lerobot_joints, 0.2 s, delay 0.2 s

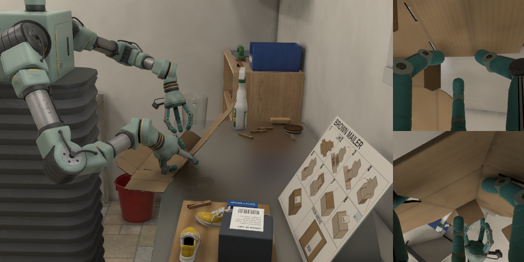R joints 26 33 -52 111 48 -53 -70, 500 -35 925, 53 61 -59, -77 63 -4, 79, tips 0 -54 147, 36 22 146, -40 23 147. L joints 55 56 -73 111 88 -73 -11, 485 227 952, 25 -32 -92, -7 94 -34, 47, tips 0 33 147, 26 -15 147, -26 -15 147. Torso joints 498. Base. Camera 532 -1519 1487, 1 95 -30, 100 0 2
{"right_j1.pos": 26.1, "right_j2.pos": 33.1, "right_j3.pos": -52.1, "right_j4.pos": 110.9, "right_j5.pos": 47.8, "right_j6.pos": -53.1, "right_j7.pos": -70.3, "right_grip.pos": 55, "right_thumb_x.pos": 0.0, "right_thumb_y.pos": -53.5, "right_thumb_z.pos": 147.1, "right_index_x.pos": 36.1, "right_index_y.pos": 22.0, "right_index_z.pos": 145.8, "right_middle_x.pos": -40.0, "right_middle_y.pos": 23.2, "right_middle_z.pos": 147.0, "left_j1.pos": 55.5, "left_j2.pos": 56.3, "left_j3.pos": -72.5, "left_j4.pos": 110.9, "left_j5.pos": 88.4, "left_j6.pos": -72.6, "left_j7.pos": -10.9, "left_grip.pos": 33, "left_thumb_x.pos": 0.0, "left_thumb_y.pos": 33.3, "left_thumb_z.pos": 146.6, "left_index_x.pos": 25.9, "left_index_y.pos": -15.2, "left_index_z.pos": 146.6, "left_middle_x.pos": -26.4, "left_middle_y.pos": -15.3, "left_middle_z.pos": 146.7, "t1.pos": 498.2, "forward.pos": 0.0, "left.pos": 0.0, "turn_left.pos": 0.0}

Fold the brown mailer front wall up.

{"right_j1.pos": 26.2, "right_j2.pos": 33.0, "right_j3.pos": -52.2, "right_j4.pos": 110.3, "right_j5.pos": 47.7, "right_j6.pos": -52.6, "right_j7.pos": -70.8, "right_grip.pos": 70, "right_thumb_x.pos": 0.0, "right_thumb_y.pos": -60.6, "right_thumb_z.pos": 145.7, "right_index_x.pos": 53.1, "right_index_y.pos": 29.4, "right_index_z.pos": 146.7, "right_middle_x.pos": -45.8, "right_middle_y.pos": 26.4, "right_middle_z.pos": 146.8, "left_j1.pos": 55.9, "left_j2.pos": 57.5, "left_j3.pos": -73.0, "left_j4.pos": 113.6, "left_j5.pos": 89.4, "left_j6.pos": -74.0, "left_j7.pos": -9.3, "left_grip.pos": 32, "left_thumb_x.pos": 0.0, "left_thumb_y.pos": 30.6, "left_thumb_z.pos": 146.5, "left_index_x.pos": 26.1, "left_index_y.pos": -15.4, "left_index_z.pos": 146.6, "left_middle_x.pos": -26.6, "left_middle_y.pos": -15.5, "left_middle_z.pos": 146.7, "t1.pos": 498.1, "forward.pos": -0.2, "left.pos": -0.1, "turn_left.pos": 0.0}
